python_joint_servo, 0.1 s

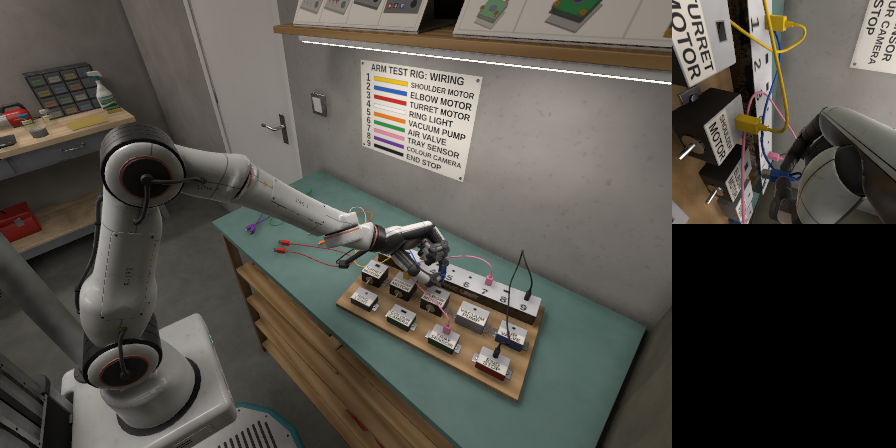R joints 1 20 115 -135 34 62, 737 -152 113, 32 -80 -51, 92 38 -1, 0, tips 24 53 154, 26 81 157, 9 64 89, -15 61 79, -32 59 72. Torso joints 504. Base. Camera 242 -526 731, 38 70 -60, 85 -52 -7
arm.servo_j([0.018, 0.349, 2.013, -2.362, 0.593, 1.084])
arm.gripper.move(0.000)
arm.move_thumb(0.024, 0.053, 0.154)
arm.move_index(0.026, 0.081, 0.157)
arm.move_middle(0.009, 0.064, 0.089)
arm.move_ring(-0.015, 0.061, 0.079)
arm.move_little(-0.032, 0.059, 0.072)
torso.move(0.504)
base.move(0.000, 0.000, 0.000)

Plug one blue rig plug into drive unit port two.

arm.servo_j([0.004, 0.317, 1.971, -2.227, 0.557, 0.966])
arm.move_thumb(0.027, 0.073, 0.143)
arm.move_index(0.030, 0.059, 0.144)
arm.move_middle(0.009, 0.063, 0.090)
arm.move_ring(-0.015, 0.062, 0.079)
arm.move_little(-0.031, 0.059, 0.072)
